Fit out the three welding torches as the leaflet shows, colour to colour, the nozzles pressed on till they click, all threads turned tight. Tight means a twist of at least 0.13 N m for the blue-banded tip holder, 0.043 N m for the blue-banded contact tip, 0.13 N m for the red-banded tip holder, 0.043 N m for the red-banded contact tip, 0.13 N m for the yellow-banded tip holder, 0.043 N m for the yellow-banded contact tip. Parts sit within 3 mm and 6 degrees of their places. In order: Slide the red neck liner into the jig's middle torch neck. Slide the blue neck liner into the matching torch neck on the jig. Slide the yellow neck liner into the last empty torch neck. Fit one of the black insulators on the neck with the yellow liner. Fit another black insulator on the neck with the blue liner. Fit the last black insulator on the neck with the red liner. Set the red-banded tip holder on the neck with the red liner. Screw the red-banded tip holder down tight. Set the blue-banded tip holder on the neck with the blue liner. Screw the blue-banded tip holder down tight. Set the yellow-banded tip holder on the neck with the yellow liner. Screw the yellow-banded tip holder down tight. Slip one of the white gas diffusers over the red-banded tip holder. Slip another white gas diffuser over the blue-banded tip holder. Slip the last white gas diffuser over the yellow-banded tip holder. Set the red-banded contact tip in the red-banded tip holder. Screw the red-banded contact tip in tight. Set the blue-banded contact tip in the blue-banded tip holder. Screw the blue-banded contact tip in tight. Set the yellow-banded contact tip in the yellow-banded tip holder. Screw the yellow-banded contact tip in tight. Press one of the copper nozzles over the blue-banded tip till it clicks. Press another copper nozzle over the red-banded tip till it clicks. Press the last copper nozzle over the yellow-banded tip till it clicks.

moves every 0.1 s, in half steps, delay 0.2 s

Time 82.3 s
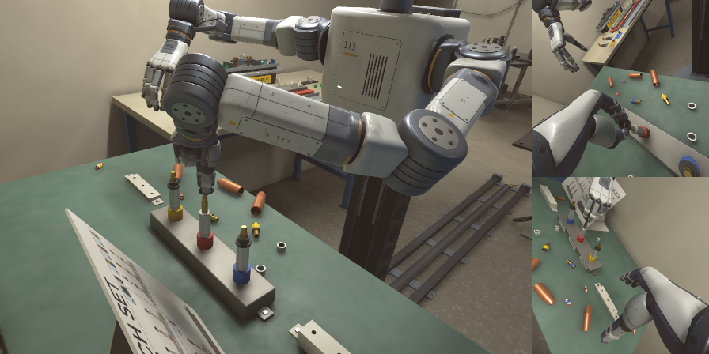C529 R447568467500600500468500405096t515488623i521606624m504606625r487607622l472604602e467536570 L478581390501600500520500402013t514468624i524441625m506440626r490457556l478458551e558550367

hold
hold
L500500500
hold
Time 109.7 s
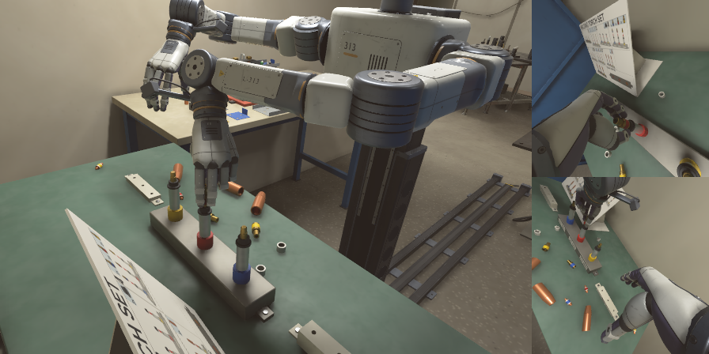C529 R448568467500600500468500405096t515488623i521606624m504606625r487607622l472604602e467536570 L478588391499600500466500594021t516471624i524436626m507435625r490460566l479461560e545537377

L500500498502468500500
hold
hold
hold
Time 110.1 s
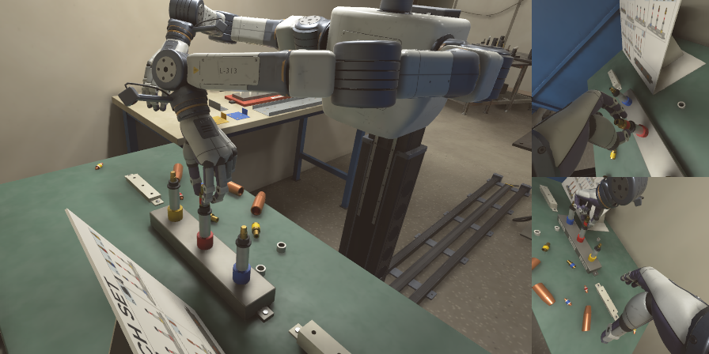C529 R447568467500600500468500405096t515488623i521606624m504606625r487607622l472604602e467536570 L478587390499600500433499575021t516471624i524436626m507435625r490460566l479461560e539528385

Lt499495500i500505500m500504500
L500500502500502500500
L500500500500504500500i500506500m500504500
L500500500500508500500t500501500i500501499m500505500
L500500500500518500500t500499500i499503499m499500500
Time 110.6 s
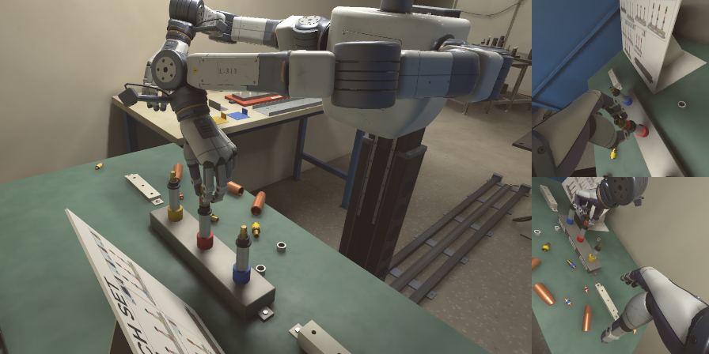C529 R448568467500600500468500405096t515488623i521606624m504606625r487607622l472604602e467536570 L478587390500600501434499575015t515468624i524438626m507438625r490460566l479461560e538528386

L500500502500532500500t501493498i499504499m500501499l500500499
L500500502500556500500t501488496i499507498m500503498r500500497l500500497e524462476
L500500500500580500500t501490497l501500497
L500500500500600500500t500492498r500500497e547454453
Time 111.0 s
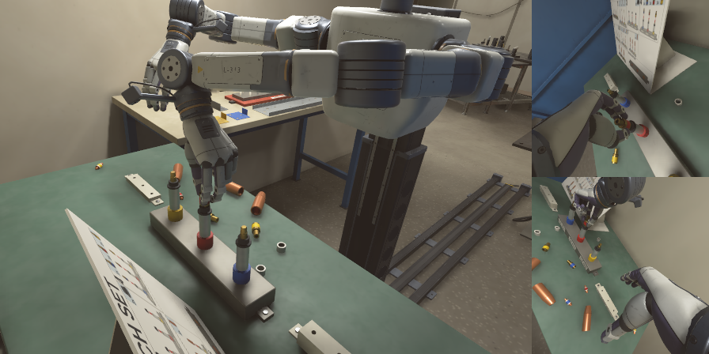C529 R448568467500600500468500405096t515488623i521606624m504606625r487607622l472604602e467536570 L478587390500600501444499583014t515468625i524439626m506440625r490460566l479461560e540527384

L500500500500610500500r500500497l501499497
L500500500500614502500t501491497m500504498
L500500500502616502500t501489497i498507498r500500497
L500500500502616500500t501488496m500505498r500500497l500500498
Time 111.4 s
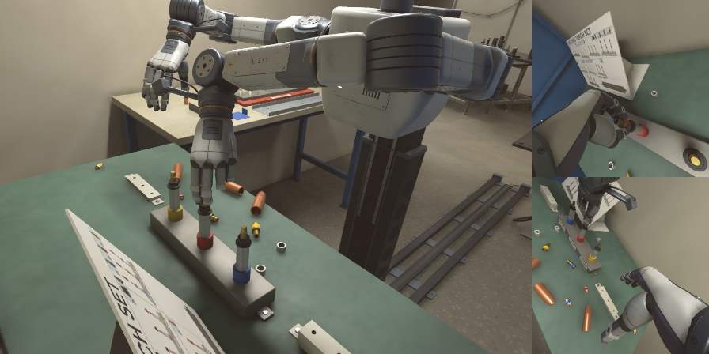C529 R448568467500600500468500405096t515488623i521606624m504606625r487607622l472604602e467536570 L478587390500600500506500600012t515466624i525440625m506440625r490460562l479461556e549518375

L500498500500616500500l500500498e585502442
L500500502500610502500r500499497l500500498
L500500502500606502500i498508497l500499498
L500500502502596500500e550506475
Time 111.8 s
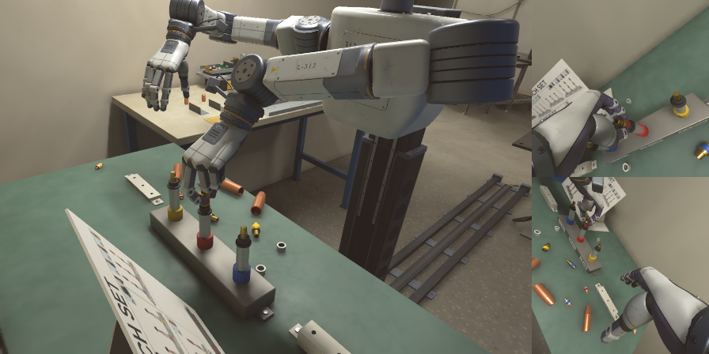C529 R448568467500600500468500405096t515488623i521606624m504606625r487607622l472604602e467536570 L478587390501600500577499564011t515466624i524440626m506440625r491460559l479460553e565518362

L500500502502584500500t502489497r499499499
L500498502500574502500
L500498502500572502500i499508498r499499499l500499499
L500498502500574500500e500552494
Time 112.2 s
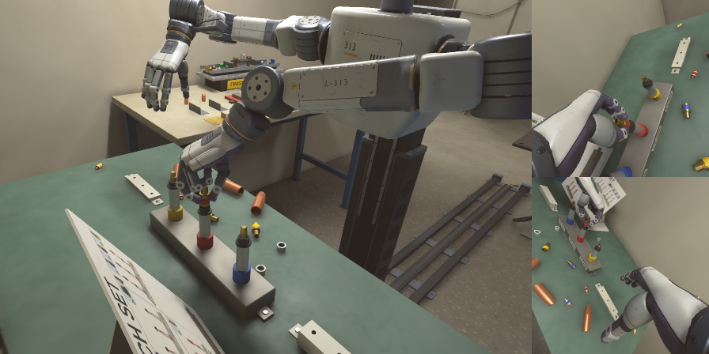C529 R448568467500600500468500405096t515488623i521606624m504606625r487607622l472604602e467536570 L478587390501600500600499502011t514466624i524440625m506440625r490459557l479459551e575519356

L500500500500574500500e490568498
L500500500500578500500
L500500500500588500500
L500500502500600500500t501489497i498507498r500499500
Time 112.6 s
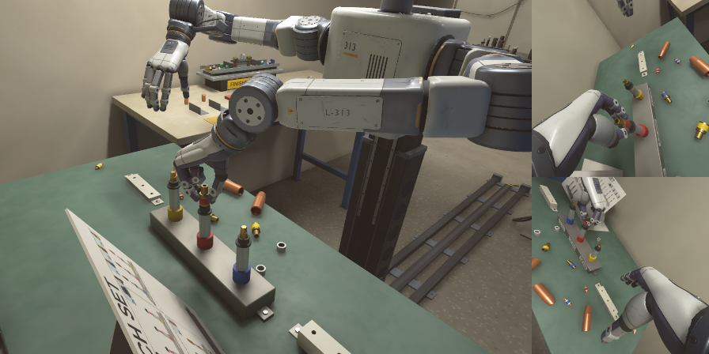C529 R448568467500600500468500405096t515488623i521606624m504606625r487607622l472604602e467536570 L478587390501600500588499453011t515466624i524440626m506440625r490458556l478458551e576529355

L500500502500610500500t501488496
L500500502500612500500e407508560
L500500500500600500500i499507497
L500498500500578500500
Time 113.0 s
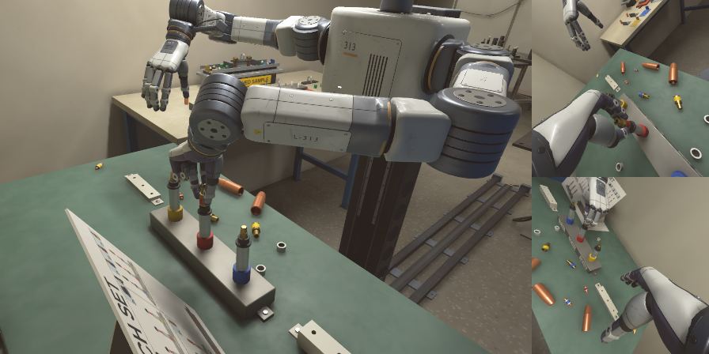C529 R447568467500600500468500405096t515488623i521606624m504606625r487607622l472604602e467536570 L478587390500600500540499408011t515466624i524440626m506440625r490458556l478458550e565539361

L500498502498544500500
L502498500498518500500
L502498500
hold
